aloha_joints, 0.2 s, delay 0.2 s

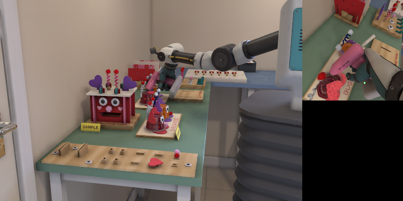R joints 61 11 32 -2 -70 67, 690 -371 49, 17 41 -90, 37 -87 -33, 0, tips 15 20 125, 19 31 90, 5 33 91, -8 24 74, -18 33 96. Torso joints 360. Base. Camera -88 979 434, 50 -82 -27, -85 -52 0
[1.072, 0.201, 0.567, -0.039, -1.220, 1.173, 0.00, 0.015, 0.020, 0.125, 0.019, 0.031, 0.090, 0.005, 0.033, 0.091, -0.008, 0.024, 0.074, -0.018, 0.033, 0.096, 0.360, 0.000, 0.000, 0.000]

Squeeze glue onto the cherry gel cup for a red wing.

[1.060, 0.202, 0.628, -0.038, -1.273, 1.171, 0.00, 0.015, 0.021, 0.125, 0.019, 0.030, 0.087, 0.005, 0.029, 0.084, -0.008, 0.025, 0.069, -0.017, 0.033, 0.097, 0.360, 0.000, 0.000, 0.000]
